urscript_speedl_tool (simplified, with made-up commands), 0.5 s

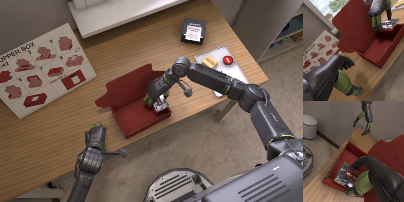R 33 999 415, 0 100 0, -91 0 -42, 65, tips 15 4 125, 23 83 126, 6 84 125, -10 42 56, -22 41 51. L -189 967 226, -2 100 6, 12 6 -99, 73, tips 15 -3 124, 21 -90 125, 4 -91 125, -12 -91 122, -27 -91 109. Base. Camera 1885, 1 92 38, 100 -1 0

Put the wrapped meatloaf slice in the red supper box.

right: speedl(in_tool([0.005, 0.073, 0.011, 0.00, -0.01, -0.01]), a=5)
right: rq_move(123)
right: set_thumb([0.000, 0.000, 0.000])
right: set_index([0.000, 0.000, 0.000])
right: set_middle([0.000, 0.000, 0.000])
right: set_ring([0.000, 0.000, 0.000])
right: set_little([0.000, 0.000, 0.000])
left: speedl(in_tool([0.000, 0.000, 0.000, 0.00, 0.00, 0.00]), a=5)
left: rq_move(63)
left: set_thumb([0.000, 0.000, 0.000])
left: set_index([0.000, 0.000, 0.000])
left: set_middle([0.000, 0.000, 0.000])
left: set_ring([0.000, 0.000, 0.000])
left: set_little([0.000, 0.000, 0.000])
set_base([0.000, 0.000, 0.000])
